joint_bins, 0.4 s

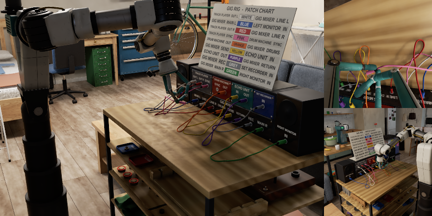R joints 101 29 -117 113 77 -81 35, 565 -130 82, 17 -27 -95, 64 76 -10, 28, tips 0 -11 174, -38 -22 122, -6 4 173. Torso joints 414. Base. Camera -212 -1421 569, 45 84 -31, 88 -48 -2

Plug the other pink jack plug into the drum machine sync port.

136 134 125 124 122 146 67 37 128 128 128 128 128 128 128 128 128 124 128 128 128
